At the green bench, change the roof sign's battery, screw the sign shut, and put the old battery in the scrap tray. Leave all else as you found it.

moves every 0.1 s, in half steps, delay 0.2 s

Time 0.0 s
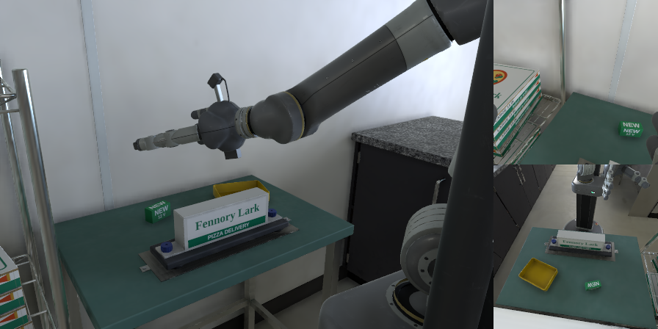C519 R462555450418527550553502585152t500408676i530590678m500590678r470590678e592485372

hold
Ri500503499r500503499
Ri500513494r500513494
Ri500520490r500520490
Ri500528483r500528483
Ri500522485r500522485
Ri500512491r500512491
Ri500506494r500506494
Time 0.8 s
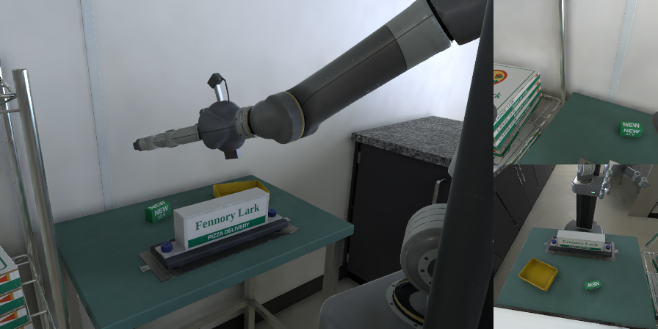C519 R462555450418527550553502585152t500407676i530615665m500590678r470615665e592485372

hold
Rt500501500m500499500
R498502500500498496500t500509500m500491500
R494504502501496490500t500512500m500488500
R486506507501494484500t500511500m500489500
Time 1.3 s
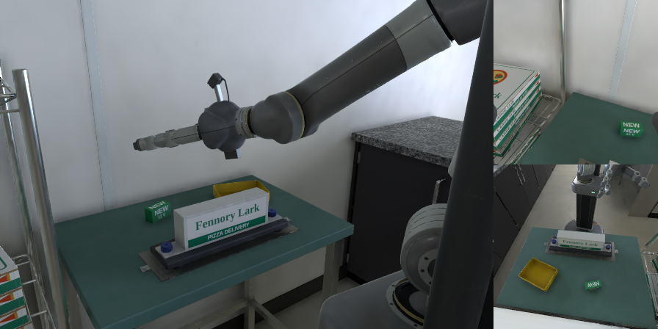C519 R462555450418528550553502585152t500408676i530620662m500589678r470620662e592485372

R482510509503492478500t500509499m500490499
R478514509502490470500t500507499m500489499
R476516509502488466500t500507499m500489499
R477518511502488466500t500507500m500488500
R479520513502488468500t500507500m500487500
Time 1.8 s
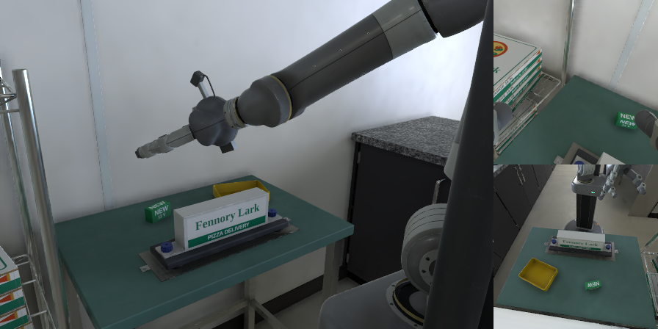C519 R457558451422543545545489589123t500424676i530619662m500570678r470619662e588484375

R481522511500486468500t500508500m500487500
R481526511500486466500t500509500m500488500
R481532515498484464500t500509500m500488500
R481536517496484464500t500509500m500488500
R483540517494482466500t500509500m500488500
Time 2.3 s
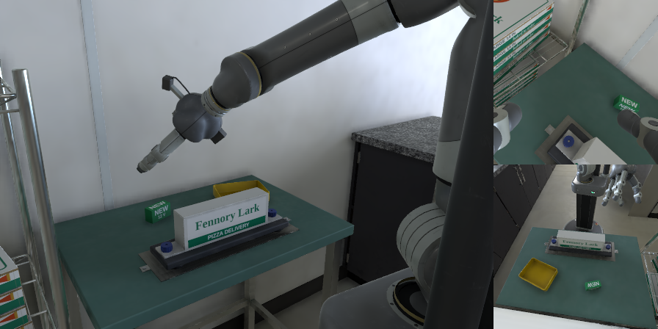C519 R452565455434566537528476593094t500434676i530619662m500552678r470619662e580484383

R487542519494482466500t500510500m500488500
R487548521492482468500t500510500m500488500e413516515
R491554525488482469500t500510500m500495500
R496560532484482471500t500511500m500495500
R496564534483482475500t500512500
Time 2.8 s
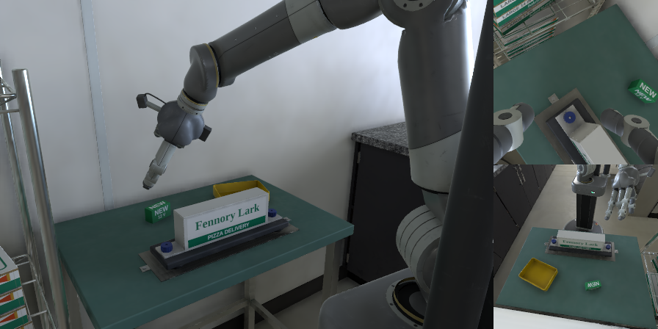C519 R448577459453586522504477597064t500447676i530619662m500534678r470619662e557486385

R500564538481484477500t500512500
R504560536481486483500t500512500
R504552532485488489500t500503499i500505495m500495499r500505495
R505536524490492493500t500511497i500503498m500481494r500503498
R505522516492496494500t500502500i500506495m500499500r500506495
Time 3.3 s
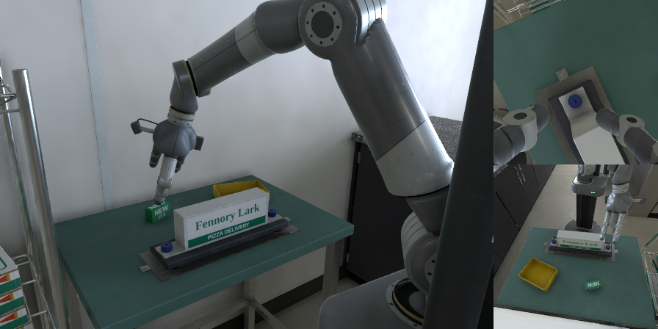C519 R448594468471596501486495599045t500462676i530619662m500531678r470619662e533496397

Rt500512498i500503497m500489497r500503497
R500502500t500500501i500503497m500511503r500503497
Ri500502498r500502498
hold
Rm500504501
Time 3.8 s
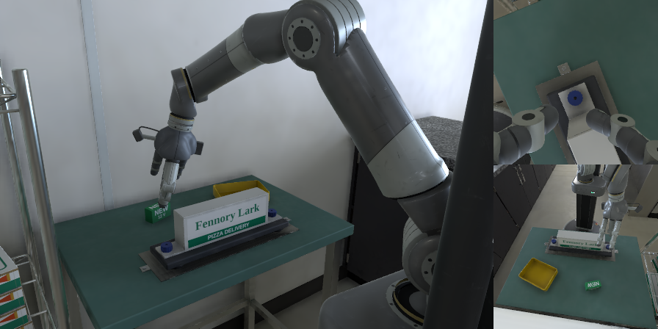C519 R449599471475597495483500598030t500470675i530623658m500524676r470623658e528501403

hold
hold
hold
R498512500502500492500
R498526500503500484500
R494544500505500476500
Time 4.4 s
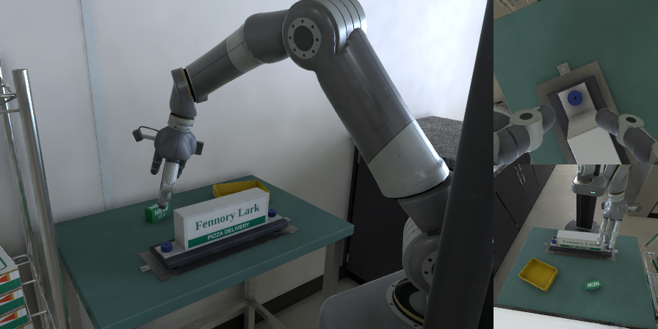C519 R449599471475597496483500599040t500467676i530625657m500530678r470625657e528501403

R494556500504500470500
R494562500506500468500
R494562500506500466500
R496560498506500466500
R496558500506500468500
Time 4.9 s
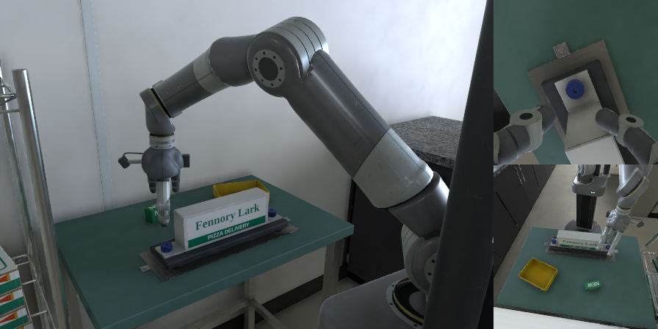C519 R448612471501600500483500599040t500467676i530625657m500530678r470625657e515510404

R496548500505500474500
R496534500503500482500
R500518500501500490500
hold
hold
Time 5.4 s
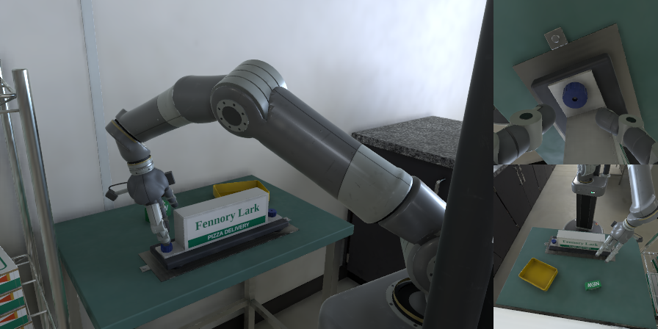C519 R448624471524597504483500599040t500467676i530625657m500530678r470625657e500527405

hold
R500518500
R500534500
R500538500500498500500
R500532500
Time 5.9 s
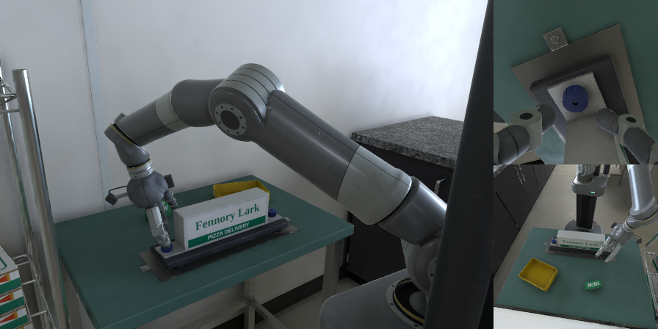C519 R448628471526597504483500599040t500467676i530625657m500530678r470625657e499529405

R500518500e492510494
hold
R500506498500500500500
Rm500502501
R500504498t500504500m500498501
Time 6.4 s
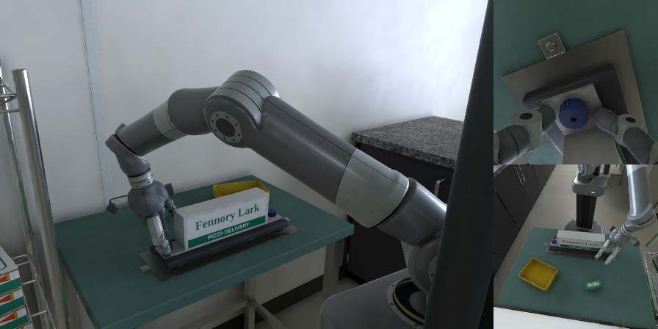C519 R448633471525597505483500598038t500467676i530625657m500529677r470625657e497531404

R500500498t500507500m500495501
R500496496t500511497i500497503m500485496r500497503
Rt500522492i500493506m500468487r500493506
Rt500529487m500460479
Ri500492506m500463480r500492506
R498496502500498500500t500532486i500492506m500460479r500492506
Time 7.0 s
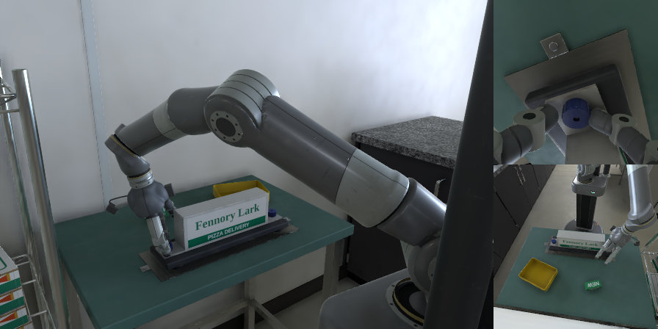C519 R448633471526597505483500598028t500471676i530622659m500522676r470622659e497531404

R498496500502484502500t500532487i500492506r500492506
R500494500502470502500i500492505m500461480r500492505
R498494498502464502500i500492505r500492505
R496496496504462502500i500492505r500492505
R496496496504460502500i500492505r500492505
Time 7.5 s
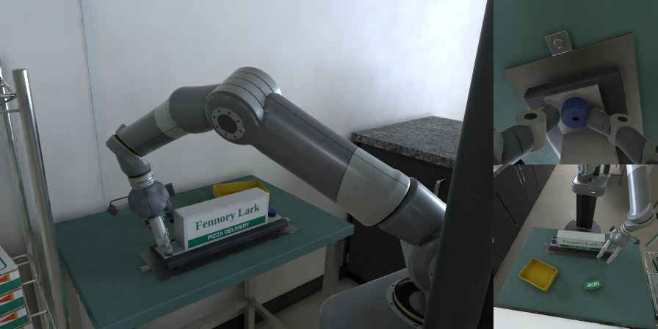C519 R448633471525597507471501596025t500472675i530610668m500520676r470610668e498530404

R498496496502460500500t500528487i500493504r500493504
R502496498502462500500i500496502m500462479r500496502
R502496498502464502500t500521492i500499500m500470486r500499500
R502496498502478502500t500506498i500502499m500490496r500502499
Rt500498501m500501500
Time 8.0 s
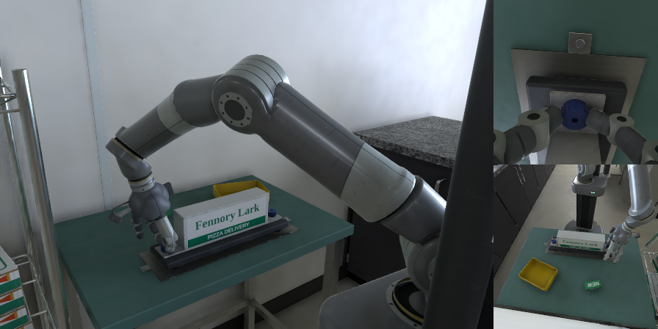C519 R448633471521597515438501579020t500476674i530599675m500519676r470599675e501524402

Rt500497501m500501500
R504496500502502500500
R522496501500514500500t500499500
R538498502500526500500
R522500499500522500500
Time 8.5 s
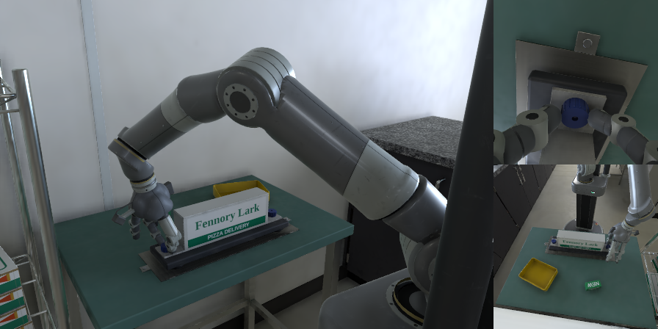C519 R448632471519597518431500573026t500473675i530602674m500522677r470602674e503522401

R491500490m500494498
R475502483m500493498
R471500478m500492497
R478500469m500491497
R484502471m500489497
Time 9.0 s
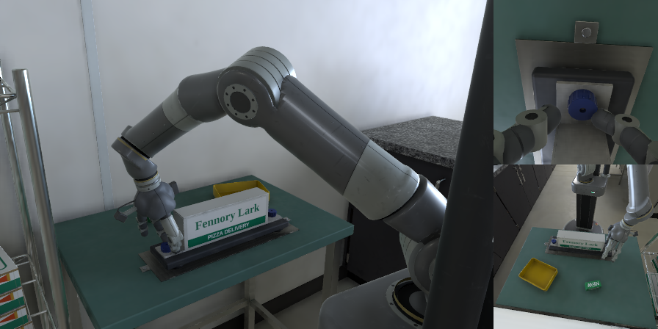C519 R450632470521597516442499581030t500473675i530602674m500526678r470602674e503522400

R476502497m500487496
R469502528m500488496
R488502531i500504498m500498499r500504498
R515502517t500499500i500513491m500507502r500513491
R531498514i500514491m500509503r500514491
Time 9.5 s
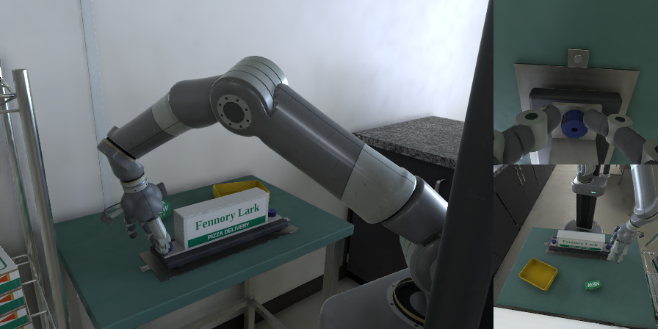C519 R443632469521597516441499581020t500473675i530602674m500516674r470602674e499526401

R533500524i500511492m500507503r500511492
R526500533
R518500529
R522500499t500505499
R528502466t500506499
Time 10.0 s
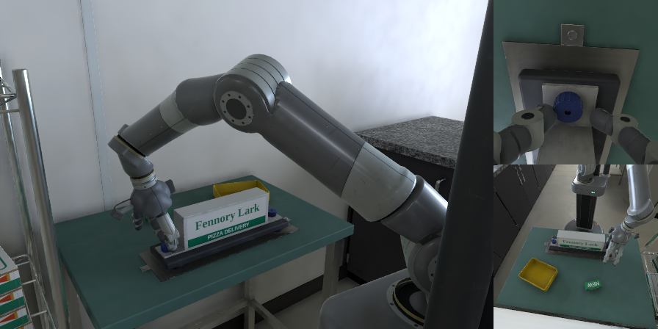C519 R448632474521597515441500581033t500468676i530616664m500524677r470616664e501525404

R510498463t500502500i500503498m500501500r500503498
R485498481i500505496r500505496
R471502486t500499501i500505496r500505496
R473500479
R481500473t500499500
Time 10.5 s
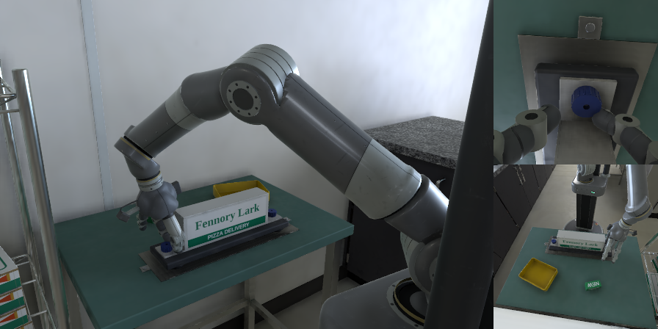C519 R451632471521597516442499581032t500473675i530619662m500528678r470619662e503521401

R485500477m500495499
R474500503m500494499
R468500530
R488502533i500501499m500499500r500501499
R517500519i500502498m500501500r500502498
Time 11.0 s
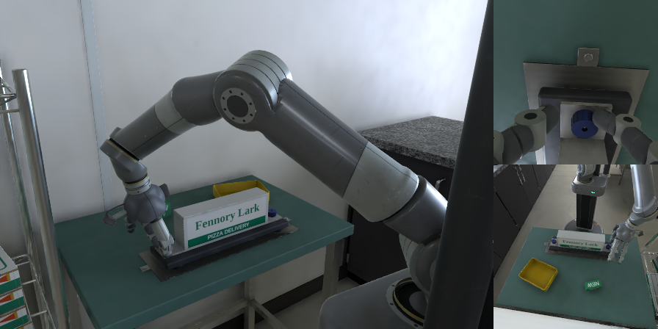C519 R445631466521597516441499581032t500471676i530622659m500526678r470622659e501524400

R531498514
R531498522e508490502
R524500531t500502500
R517500527t500504499
R522500497t500505499
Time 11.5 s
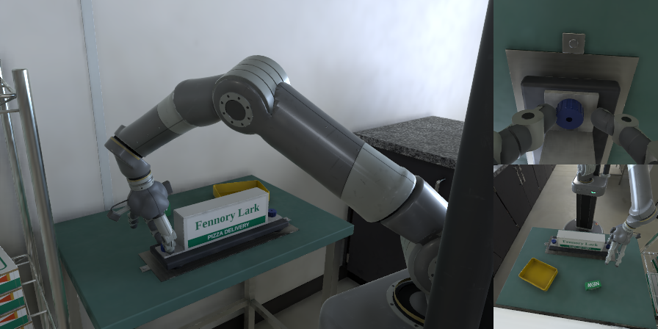C519 R447632472521597515442500581034t500468676i530624657m500526678r470624657e501525403

R528500468t500505499
R510498465t500502500
R485498481
R473502485t500499500
R473500479m500499500
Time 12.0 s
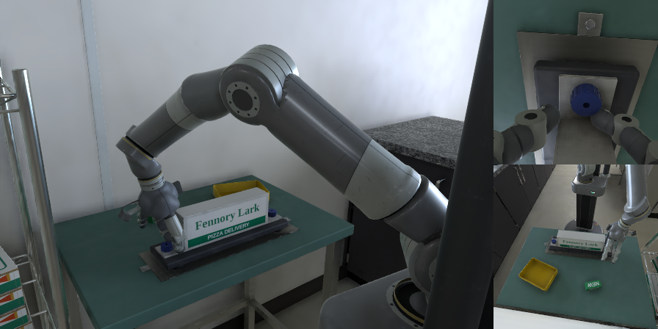C519 R453632471520597516441499581031t500472676i530624657m500526678r470624657e504521401

R481500473m500498500
R483502475m500496499
R474502501m500495499
R468500532m500495499
R488500535i500501500m500499500r500501500
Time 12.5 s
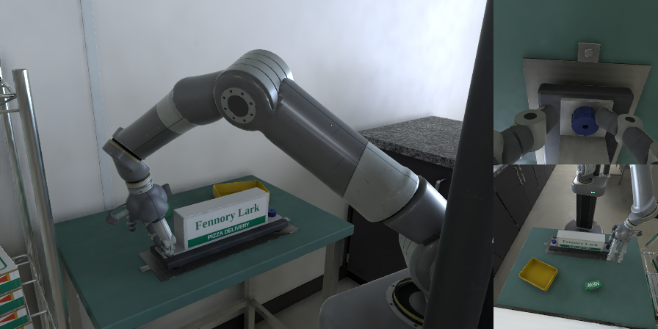C519 R447632466521597516441499581035t500471676i530624657m500529679r470624657e502523398

R517500519
R531498514m500501500
R531498522
R524498531t500502500
R518500529
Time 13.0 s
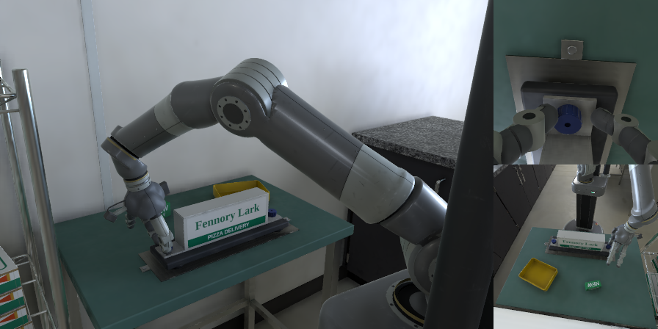C519 R446632471521597515441500581033t500469676i530625657m500526678r470625657e500526402

R522500499t500505499
R528500466t500506499
R512498463t500503499
R487498481t500501500
R473502487t500499500
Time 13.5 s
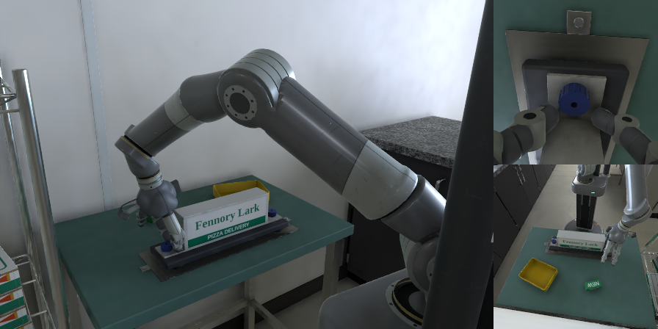C519 R452632472521597515441500581032t500471676i530625657m500526678r470625657e504521402

R471502480
R481500473
R489500473m500496499
R495500482m500495499
Rm500494499
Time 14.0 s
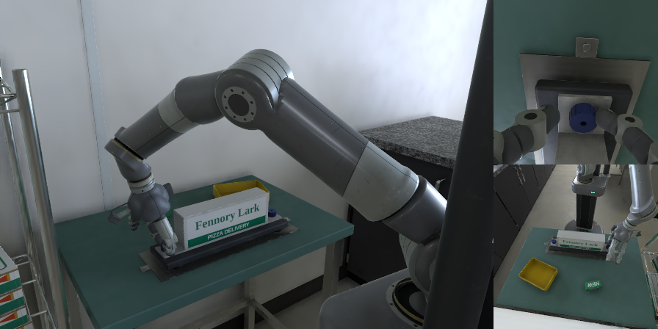C519 R447632467521597516441499581035t500472676i530625657m500530679r470625657e502523399

Rm500494499
Rm500494499
R498500502m500494498
R481500521m500493498
R470500538m500494499
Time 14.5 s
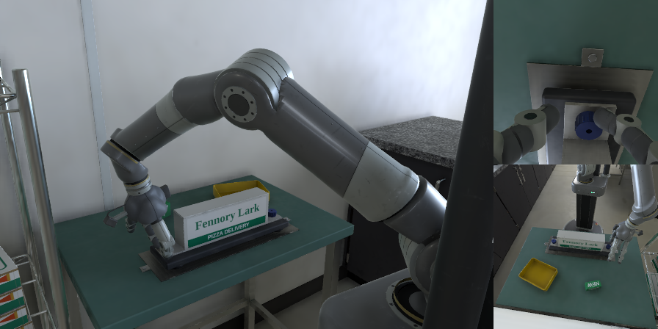C519 R446632465521597516441499581033t500472676i530625657m500528678r470625657e502522398

R488500533m500500501
R515500517m500503501
R531496514m500504500
R533498524m500503500
R524500531t500502500
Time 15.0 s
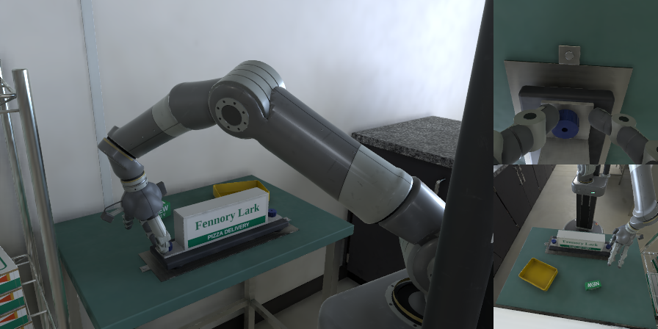C519 R444632470521597515441500581030t500471676i530625657m500524678r470625657e500527402

R517500527
R522500499t500505499e505486488
R528500468t500506499
R510498463t500503499
R487498481t500501500
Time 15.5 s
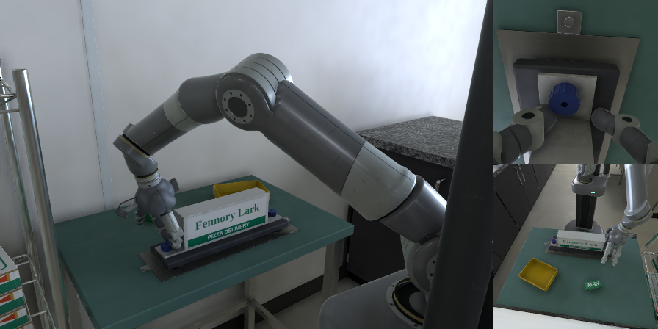C519 R451632475521597515441500581033t500470676i530625657m500526678r470625657e502524403

R473502485t500499500
R471500480
R481500473m500497500
R485500477m500495499
R474500501m500494499
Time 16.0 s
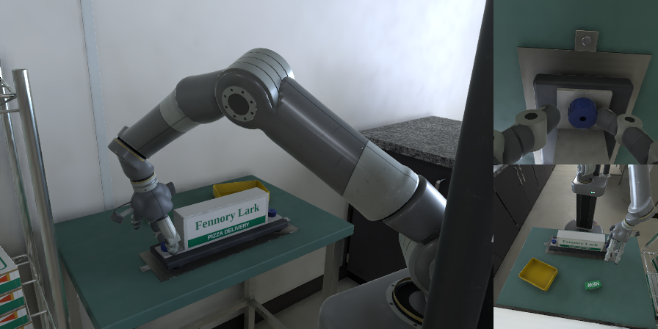C519 R448632469521597516442499581034t500472676i530625657m500530678r470625657e502523400

R466502530m500494499
R488502533m500499500
R517500519m500501500
R531496514
R533498522t500497500m500505500
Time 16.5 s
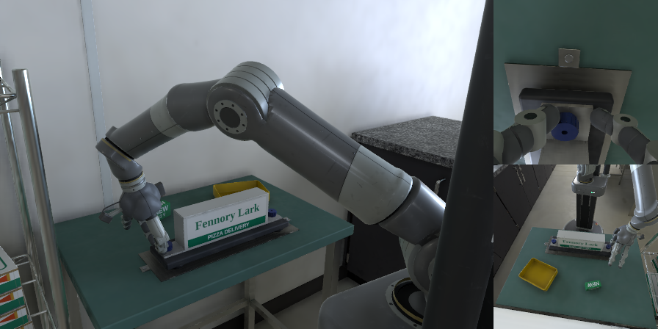C519 R443632470521597515441500581030t500472676i530625657m500525678r470625657e499527402

R527500525t500497500
R521500515498502502500t500499499m500503500
R504498492493508510500
R491496474485514523500t500501500
R491496480482518529500
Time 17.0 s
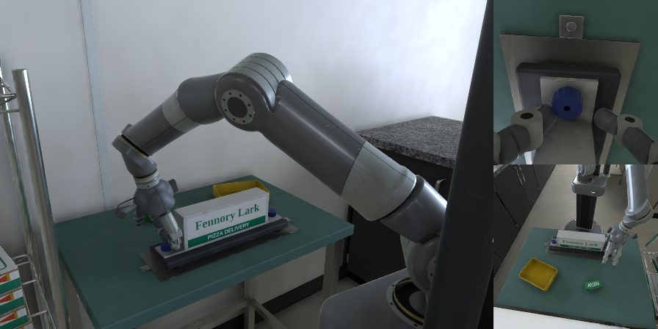C519 R450632475520597515442500581039t500467676i530625657m500529678r470625657e502524404

R502496496484518529500t500503500m500496500
R504498502491510519500t500505500m500495500
R502498500496504506500
Rt500505500m500495500
Rt500505500m500495500
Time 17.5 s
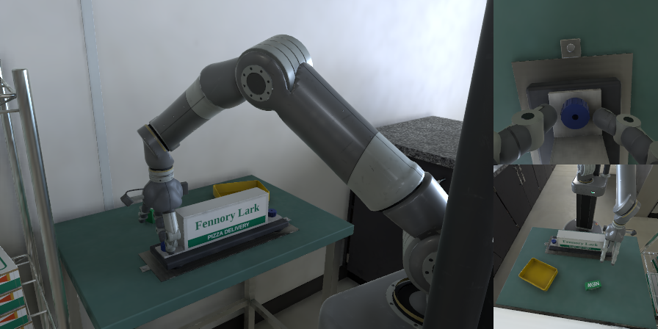C519 R449631471500600501453499588034t500470676i530625657m500527678r470625657e510517409

hold
R500500500500496500500t500505499i500499501m500492498r500499501
R500498500500484500500t500515494i500495504m500475489r500495504
R500494500500470500500t500525489i500493506m500462480r500493506
R500494500500464500500t500522491i500493506m500468484r500493506
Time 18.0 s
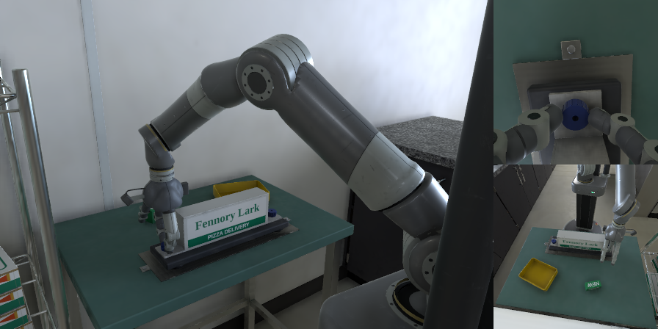C519 R448631471500600500453500588024t500475676i530625657m500522678r470625657e510517409

R502498500500462500500i500492506m500469486r500492506
R500500500500462500500t500520492i500492506r500492506
R500498500500462500500i500492506m500470486r500492506
R500496500500464500500i500492505r500492505
R500498498500466500500t500519493i500492505m500471487r500492505
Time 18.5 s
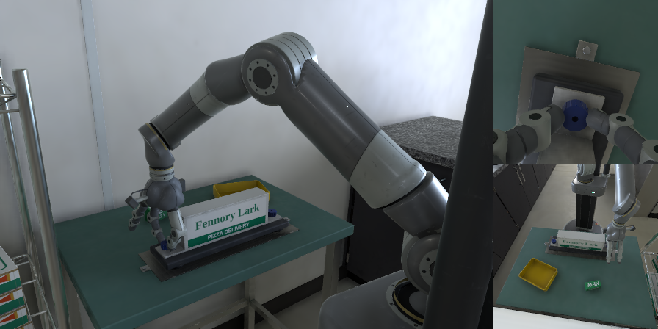C519 R448631471500600500427500568020t500476675i530614666m500520677r470614666e513516411

R502498500500478500500
Ri500494503r500494503
hold
R500500500i500495502r500495502
R500498500i500495502r500495502
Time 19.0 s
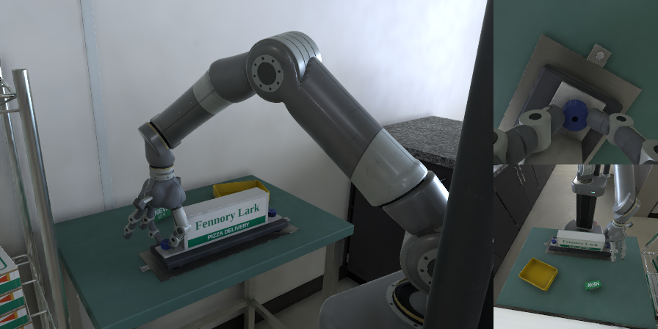C519 R448630471500600500412500548020t500476675i530604672m500520677r470604672e514515413

R498486500500502500500i500495502m500472487r500495502
R494476496500504500500
R475486483500514500500
R452504471500526500500
R438520461500532500500e457532474
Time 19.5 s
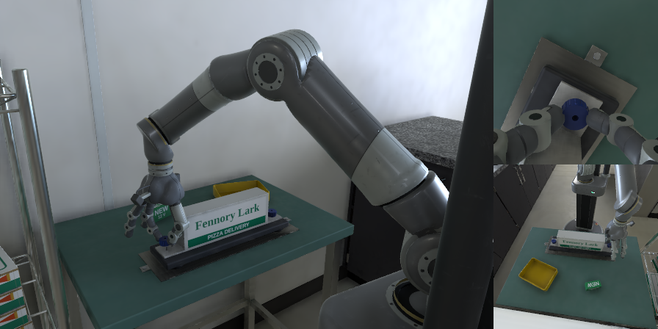C519 R447627470500600500414500551020t500477675i530596676m500520677r470596676e515514412

R432526458500536500500
R432526456500536500500
R436528459500534502500
R456536472500524502500
R477542487500512500500
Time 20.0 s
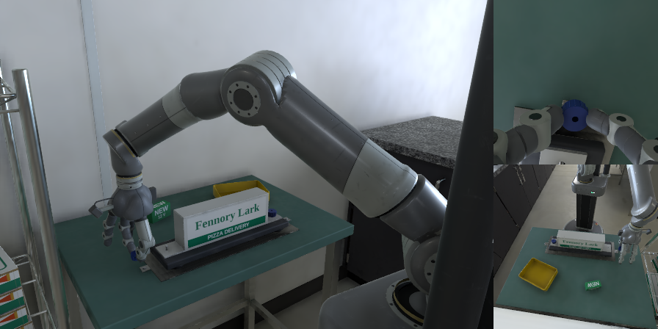C519 R430633459500600500434500575020t500477675i530596676m500520677r470596676e504523406

R492534496
R500524498500502502500t500514495m500479492
R502510500t500505499m500493498
Rt500499500m500501500
Rt500498500m500502500
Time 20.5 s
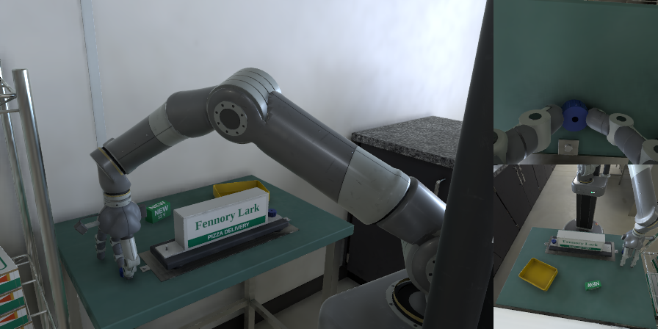C519 R425641456500600500442500581021t500476675i530595676m500520677r470596676e498530405

Rt500497499m500503500
Rt500496499m500504500
Rt500493500i500514493m500508500r500514493
Rt500495501i500520489r500520489
Ri500520488m500505501r500520488
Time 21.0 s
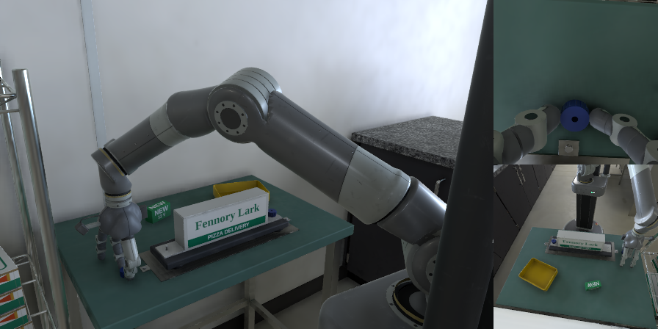C519 R425641456500600500442500581029t500472675i530596676m500524677r470596676e499530405

R500496500i500514490r500514490
R500478500t500499500i500510492r500510492
R502456502i500507494r500507494
R517432511i500505496r500505496
R533420522498504502500
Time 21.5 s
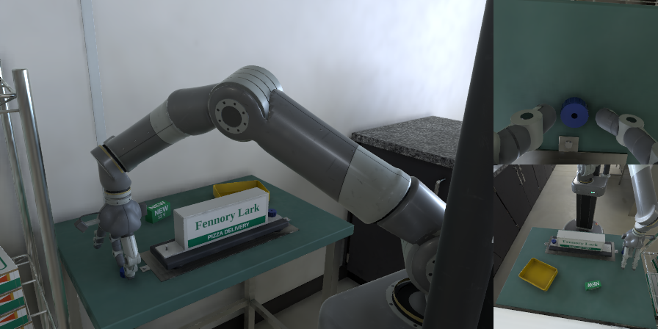C519 R425638456500600500442500581040t500468676i530621660m500531678r470621660e499529405

R548414533498508504500
R558418539498508504500
R560420541498508502500r500501499
R562422543498508502500
R564426545496508504500
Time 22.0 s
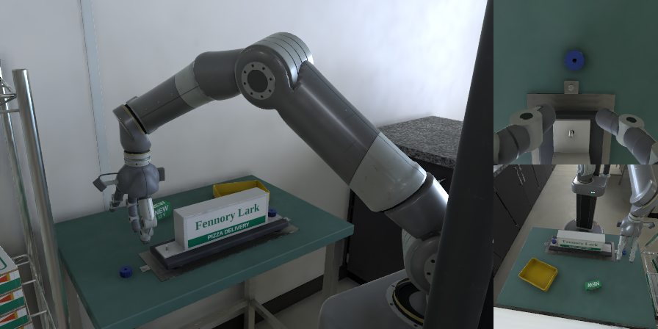C519 R436616464496600500446498584040t500467676i530625657m500531678r470623658e510516405

R569430548496508504500r500502498
R575442552496510504500
R579454556496512504500e542474508
R585466557498512504500
R587474559498510506500
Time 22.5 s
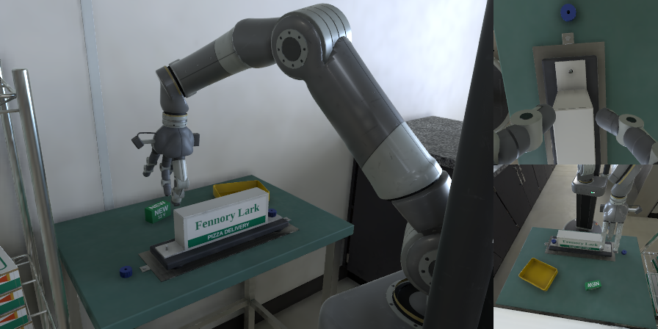C519 R455598477492600497454498589040t500467676i530625657m500531678r470623659e524505408

R589486561496512506500
R590496563496512506500
R590500563498512504500
R589500561498512504500
R589500561496512506500
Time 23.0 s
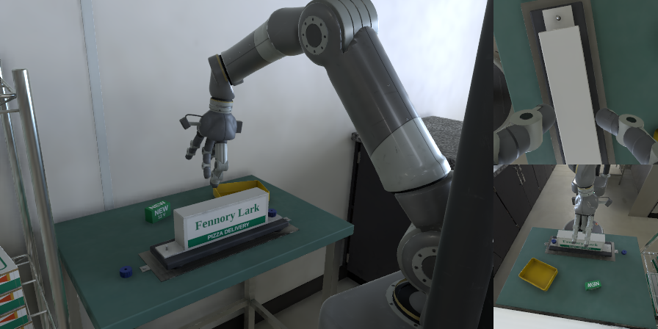C519 R479593494485599496464498593040t500467676i530625657m500531678r470623659e535500413

R590502563496512506500
R590502563498512506500
R589506561498512506500e520510535
R585522557498512506500e516516539
R577542554498510506500e514522545
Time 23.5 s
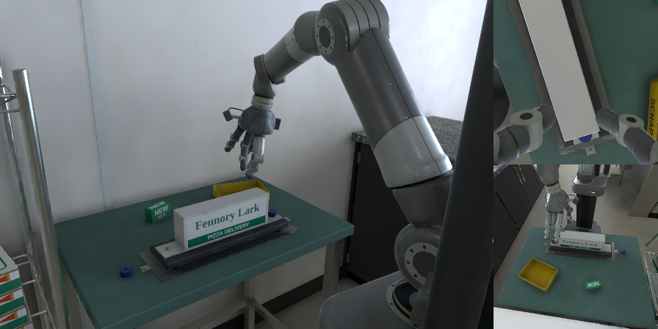C519 R504594511479598496475499597040t500467676i530625657m500531678r470623659e543500421

R562566543498508504500
R544582530498506502500
R523592515500504502500
R510592507
R504576500
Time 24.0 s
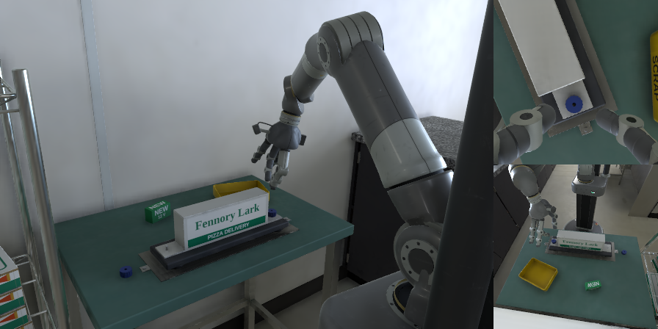C519 R520610523475597495482501598040t500467676i530625657m500531678r470623659e546507434

R500552500
R500526498
R500508498
hold
hold
